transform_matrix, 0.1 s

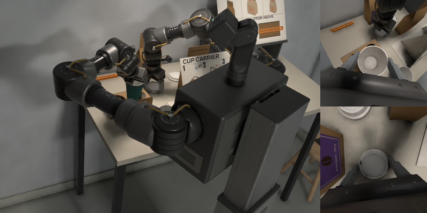R 614 -289 16, -1 -21 -98, -100 2 0, 86. L 536 -71 183, 30 -57 -77, -88 -47 0, 78. Base. Camera -492 1005 1191, 50 -62 -60, -71 -70 12
right matrix: -0.022 -1.000 -0.007 0.614 -0.977 0.023 -0.212 -0.289 0.212 0.002 -0.977 0.016; gripper: 0.086
left matrix: 0.364 -0.880 0.304 0.536 -0.674 -0.475 -0.567 -0.071 0.643 0.002 -0.766 0.183; gripper: 0.078
base: 0.000 0.000 0.000

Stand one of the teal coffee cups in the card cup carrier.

right matrix: -0.022 -1.000 -0.007 0.614 -0.977 0.023 -0.210 -0.290 0.210 0.002 -0.978 0.016; gripper: 0.072
left matrix: 0.364 -0.880 0.306 0.560 -0.674 -0.475 -0.566 -0.117 0.643 0.000 -0.766 0.174; gripper: 0.076
